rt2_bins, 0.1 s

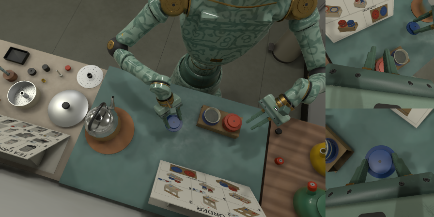R 474 -209 99, 45 33 -83, 60 -80 1, 57. L 512 82 233, 38 -61 -70, -85 -53 0, 19. Base. Camera 743 -295 1019, -34 4 -94, -2 100 5

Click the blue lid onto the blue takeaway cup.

0 117 143 133 129 128 141 127 128 128 128 128 128 128 212 128 128 128
